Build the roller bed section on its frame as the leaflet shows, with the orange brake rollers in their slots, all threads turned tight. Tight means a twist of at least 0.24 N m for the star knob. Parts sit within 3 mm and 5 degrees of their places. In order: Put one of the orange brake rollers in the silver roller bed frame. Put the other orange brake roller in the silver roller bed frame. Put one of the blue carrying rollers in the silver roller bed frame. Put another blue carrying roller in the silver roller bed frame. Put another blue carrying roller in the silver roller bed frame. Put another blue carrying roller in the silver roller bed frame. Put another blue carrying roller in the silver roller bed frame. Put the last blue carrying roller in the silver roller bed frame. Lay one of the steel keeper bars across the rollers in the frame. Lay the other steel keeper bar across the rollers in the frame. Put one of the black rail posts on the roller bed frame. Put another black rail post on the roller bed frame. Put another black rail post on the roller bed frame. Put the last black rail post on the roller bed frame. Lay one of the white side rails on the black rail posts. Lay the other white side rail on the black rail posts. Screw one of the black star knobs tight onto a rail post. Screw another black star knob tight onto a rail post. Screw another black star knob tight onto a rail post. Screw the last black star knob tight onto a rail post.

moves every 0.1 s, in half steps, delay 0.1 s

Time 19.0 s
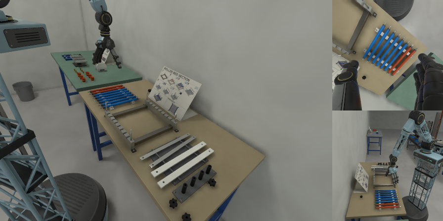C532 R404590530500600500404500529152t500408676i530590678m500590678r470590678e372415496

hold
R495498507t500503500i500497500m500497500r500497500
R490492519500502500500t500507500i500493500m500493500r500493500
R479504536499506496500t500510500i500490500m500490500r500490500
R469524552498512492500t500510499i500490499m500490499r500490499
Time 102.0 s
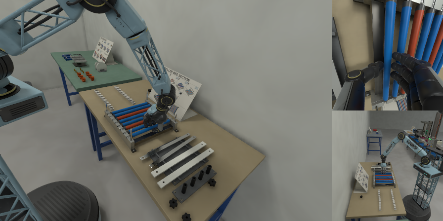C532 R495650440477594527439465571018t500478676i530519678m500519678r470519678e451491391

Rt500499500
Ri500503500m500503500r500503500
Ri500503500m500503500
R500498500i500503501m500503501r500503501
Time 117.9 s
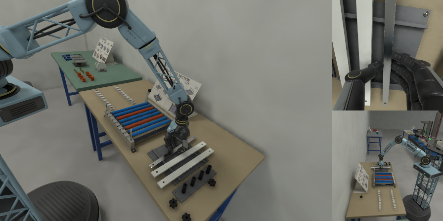C532 R531659409500600500430500571018t500477676i530519679m500519679r470519679e456502400

Rt500516493i500492497m500492497r500492497
Rt500515494
hold
R498502500
R498500500
hold
R498498500
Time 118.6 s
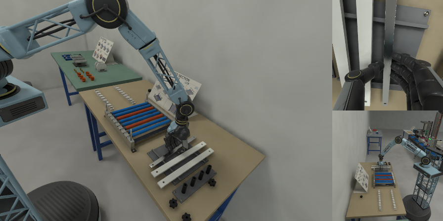C532 R531659409500600500430500571016t500479675i530518678m500518678r470518678e457502400

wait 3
R498482500
R498462500
R500434500e479458505
R498416500500502500500
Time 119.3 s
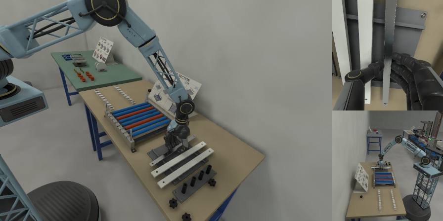C532 R531656409500600500430500571016t500479675i530518678m500518678r470518678e455500399

R489398505500514500500
R471392509500528502500
R453400517500544500500
R438418525498554500500
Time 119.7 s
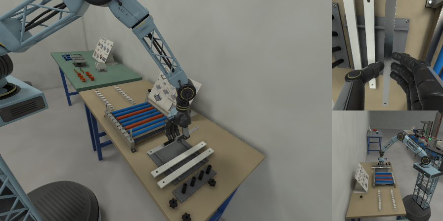C532 R527634410500600501440500580016t500479675i530518678m500518678r470518678e443481402

R430438526498558502500
R428450527500558502500
R426462525500558502500e440452544
R424468528500558502500
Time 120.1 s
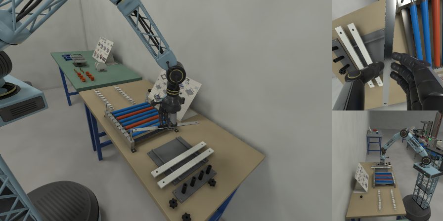C532 R515623415500600500472500596016t500479675i530518678m500518678r470518678e433471408

R423474530498558502500
R422476528498556502500
R416482529500556502500
R411484533500558500500
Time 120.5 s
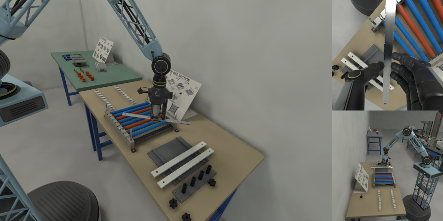C532 R499617420500600500514500599016t500479675i530518678m500518678r470518678e421463417

R404488536498558500500
R396492538498556502500
R388498540500552502500
R382504541500546502500e428474535
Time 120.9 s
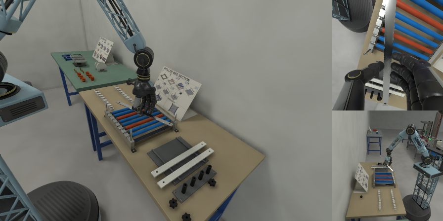C532 R479615427500600500553500585016t500479675i530518678m500518678r470518678e407455423

R383510543500536502500
R389518542498524502500
R409522533498514500500
R428526525500508500500
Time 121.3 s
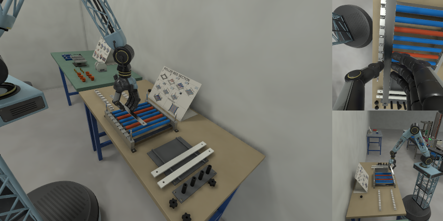C532 R452618436500600500575500566016t500479675i530518678m500518678r470518678e391450431

R451530517
R472530511500500502500
R487524505
R496518501
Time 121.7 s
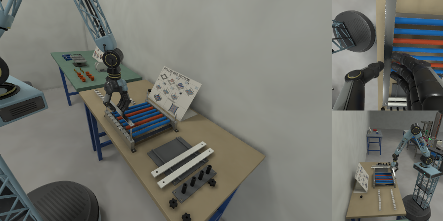C532 R443624439500600499576500564016t500479675i530518678m500518678r470518678e392452433

hold
hold
hold
hold
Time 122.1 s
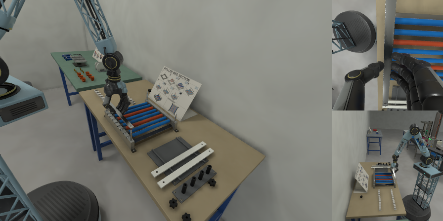C532 R443626439500600500576501565016t500479675i530518678m500518678r470518678e393452433

hold
R502508500
R502518498
R502522498
R500520498
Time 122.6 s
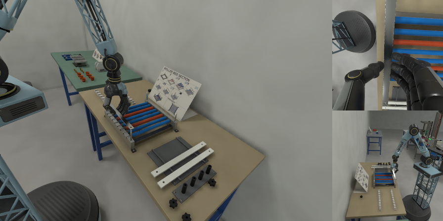C532 R443628439500600499576501565016t500479675i530518678m500518678r470518678e395454434

R500516500
R498512500
R500506500
hold
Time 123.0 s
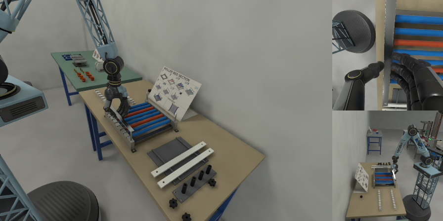C532 R443632439500600499576501565016t500479675i530518678m500518678r470518678e399456434

hold
R500514500
R500528500502498500500
R500538500503498497500e540522495
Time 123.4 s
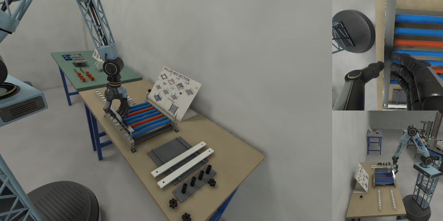C532 R443634439500600500576500565016t500479675i530518678m500518678r470518678e400456435

R498540498507500494500e548518479
R496538499508500492500e558516456
R498528498508500492500e559510437
R498518498508500492500t500513495i500492497m500492497e553506428
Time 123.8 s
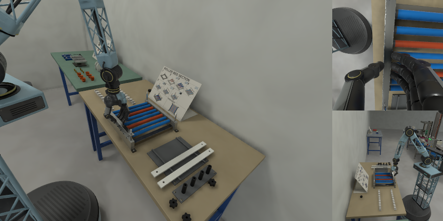C532 R443642439504600504576495565016t500479675i530518678m500518678r470518678e410461431

R496514499508500490500
R498512498508500490500
R497514497510500491500
R498516498510500490500t500511496i500495498m500493497
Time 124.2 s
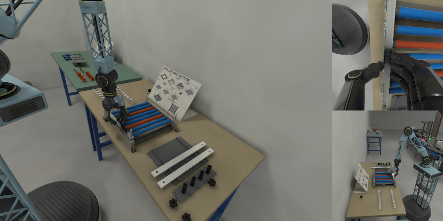C532 R443645439510599509575486565011t500481675i530515676m500515677r470516677e420463418

R500514498508500492500t500498501i500503501m500503501r500502501
R500512502507500494500t500490504i500507502m500508503r500507502
R500512502503500497500t500489504m500508503r500507502
Rt500489504i500506502m500507502r500506501
